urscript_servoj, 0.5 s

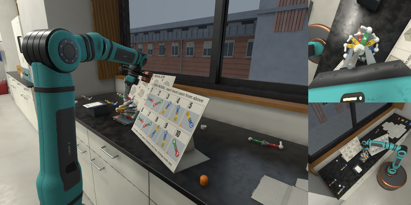R joints -31 1 99 20 86 73, 520 369 978, -25 25 -93, 70 71 0, 30. Base. Camera 21 -566 1231, 58 76 -28, 80 -61 -1
servoj([-0.5454, 0.0120, 1.7221, 0.3549, 1.5016, 1.2776])
rq_move(186)
set_base([0.000, 0.000, 0.0000])

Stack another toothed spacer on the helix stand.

servoj([-0.5443, 0.0099, 1.7021, 0.3549, 1.5221, 1.2841])
rq_move(149)
set_base([0.000, 0.000, 0.0001])
